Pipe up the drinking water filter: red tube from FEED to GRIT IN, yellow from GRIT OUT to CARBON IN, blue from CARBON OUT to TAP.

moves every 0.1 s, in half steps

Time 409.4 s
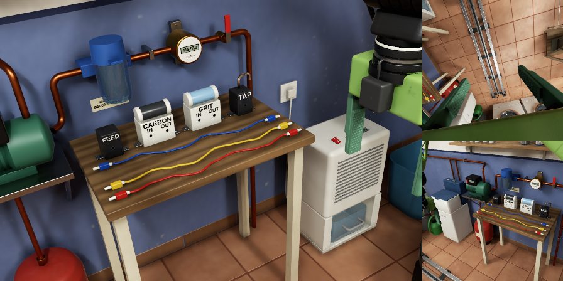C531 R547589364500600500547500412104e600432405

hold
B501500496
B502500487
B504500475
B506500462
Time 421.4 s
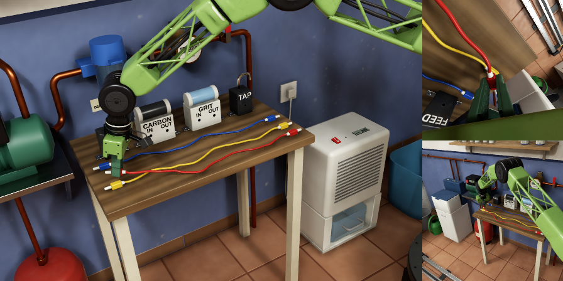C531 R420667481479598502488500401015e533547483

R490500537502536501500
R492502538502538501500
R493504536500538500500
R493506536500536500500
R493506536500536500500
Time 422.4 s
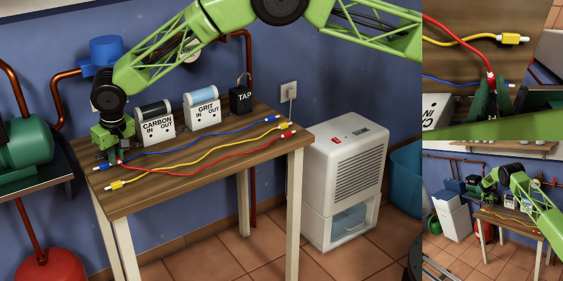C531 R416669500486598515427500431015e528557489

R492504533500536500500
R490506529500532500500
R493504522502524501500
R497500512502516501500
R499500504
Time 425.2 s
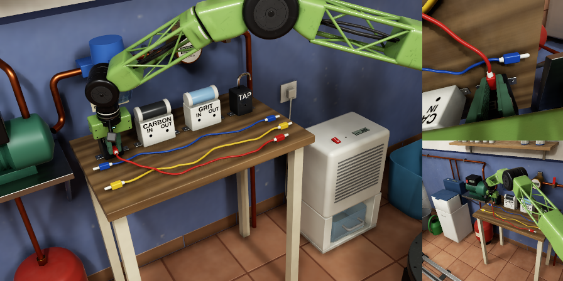C531 R411671515489598519412500453015e525566497

hold
R502500501501502498516
hold
R501500498500500500500
hold
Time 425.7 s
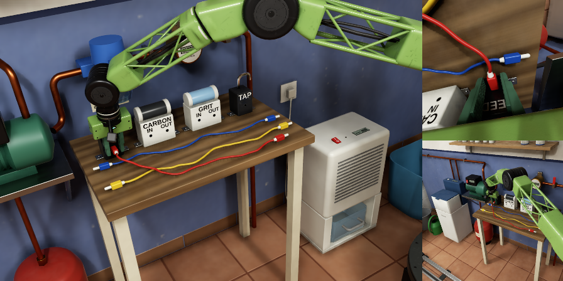C531 R412671515490598519412500453031e525566497

R501498498
R505488496
R512472493500502500500
R533454490500514500500
R558446488500526500500
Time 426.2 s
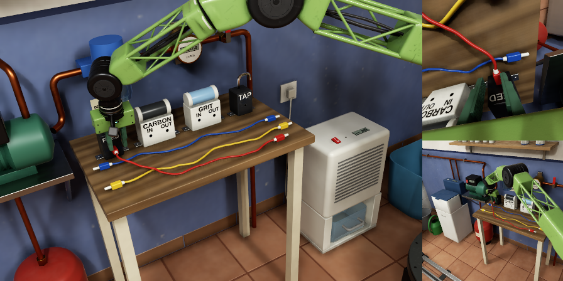C531 R417664513491598520409500459031e528559496

R582450492500532500500
R597464499498536499500
R604478506498536499500
R607484508499536497500
R609490509499538497500
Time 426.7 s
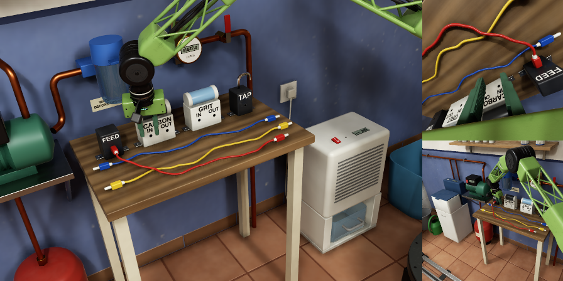C531 R443656514497598522400499490031e540533495

R608496511499538497500
R609498512499538497500
R607502513501538498500
R608504514500536500500
R608504514498536499500
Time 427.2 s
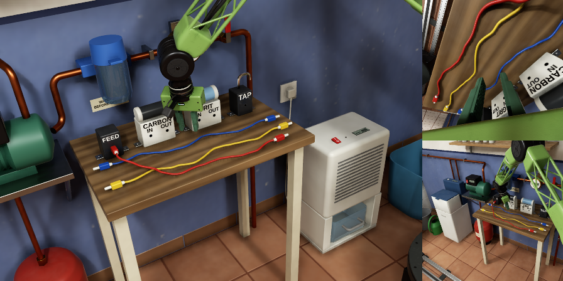C531 R472656517504598521403499525031e552517497

R607504516498538499500
R605506514499538497500
R607506516499536497500
R607508516498536499500
R607510516498538499500
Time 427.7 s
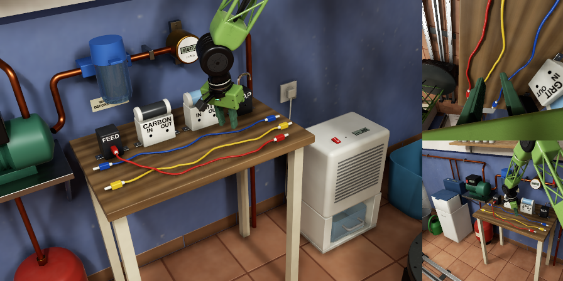C531 R501658521511598517417500556031e563505501

R604512516499538497500
R604514516499536497500
R604514516500536500500
R600518516500536500500
R587524514498532499500
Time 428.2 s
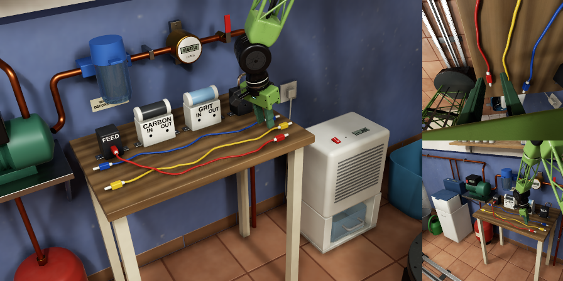C531 R528662525516598512440500580031e570498507

R560526511499524497500
R534522506501514498500
R513514502500506500500
hold
hold
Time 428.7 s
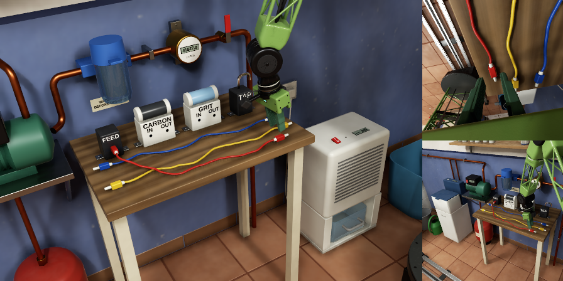C531 R535666526518598510448500586031e570499511

hold
R503516502
R507532504500502500495
R507544507
R508544506
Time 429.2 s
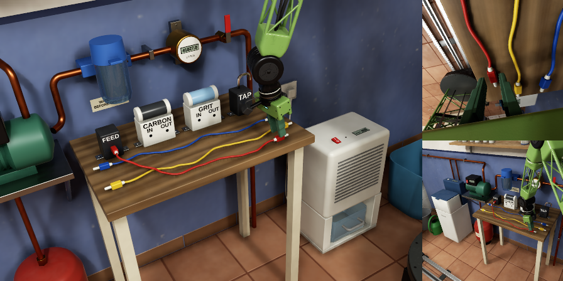C531 R536673527518598510449500586026e567502512

R507534504
R504522501
R502508501
hold
R500500500
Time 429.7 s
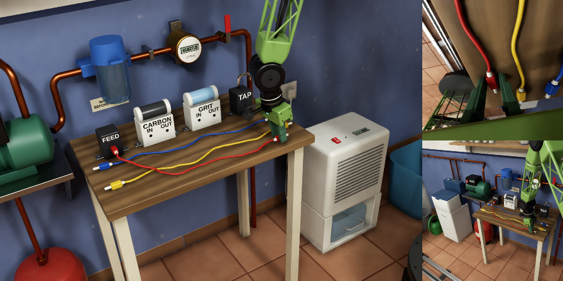C531 R537677528518598510449500586026e563506513

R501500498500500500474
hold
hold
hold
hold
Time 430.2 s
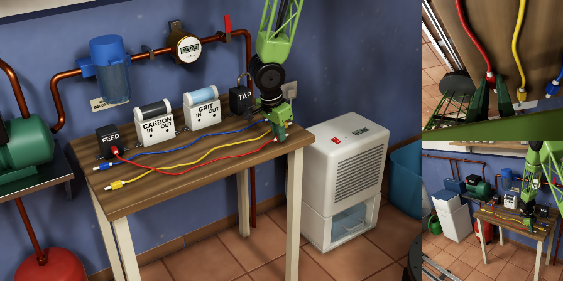C531 R537677527518598510449500586015e563506513

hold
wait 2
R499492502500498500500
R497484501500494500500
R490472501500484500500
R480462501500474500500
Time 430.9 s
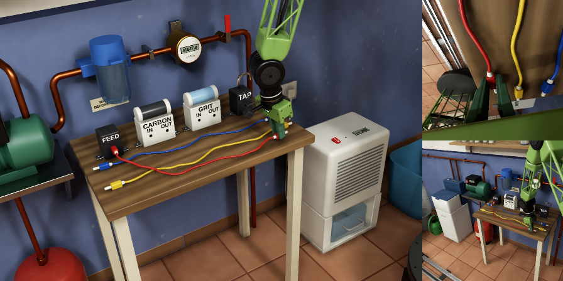C531 R536674528517598511444500583015e565504512

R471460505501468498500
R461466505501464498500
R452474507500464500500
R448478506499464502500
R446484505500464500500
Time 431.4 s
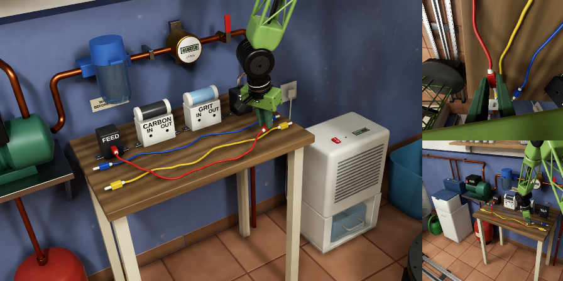C531 R525665529513598516421501561015e568500510

R446490505502464501500
R445494507502464501500
R446494510499464502500
R446496510499464502500
R446500510500464500500
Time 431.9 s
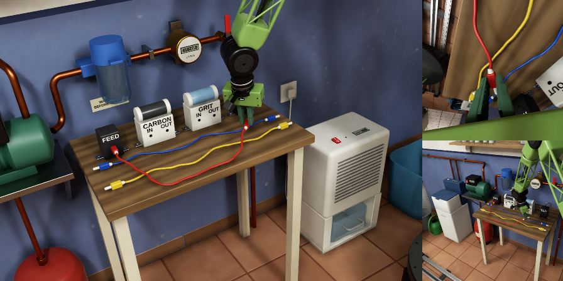C531 R511663531507598519405500531015e566503509

R444504509500464500500
R446504510500464500500
R445504511502464501500
R445506511501464503500
R446510512499464502500
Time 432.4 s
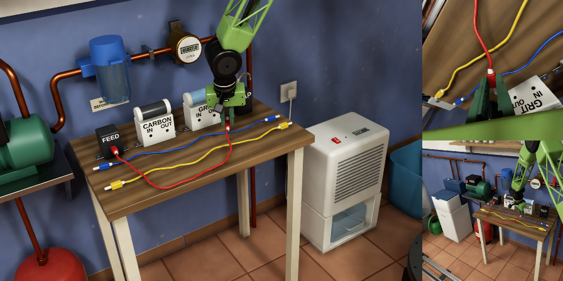C531 R496664534500598521400500497015e561508509

R448510514500464500500
R448514516500464500500
R450514517499464502500
R455518521499466502500
R461518522502468501500
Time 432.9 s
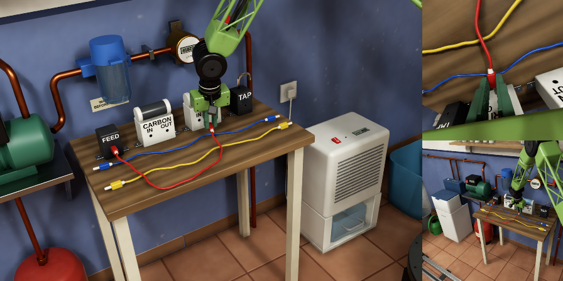C531 R482668538493598519406500465015e556514513

R475514520502476501500
R486508514500486500500
R494502508499494502500
R499502502
hold
